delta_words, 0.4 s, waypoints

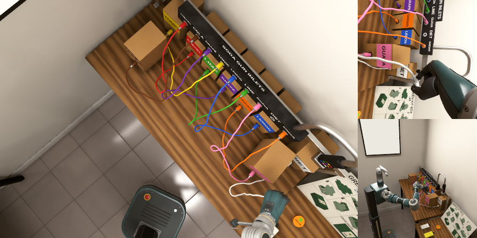R 391 1026 -215, 72 70 -6, 9 0 100, 4, tips 16 33 124, 16 58 125, 6 45 63, -10 43 56, -22 42 51. Base. Camera 1338, 1 100 9, 100 -1 0

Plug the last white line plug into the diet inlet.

R left 22 up 31 away 136 ccw 27 close 4t505534484i507466481m500500500r500500500l501499500 B500500500
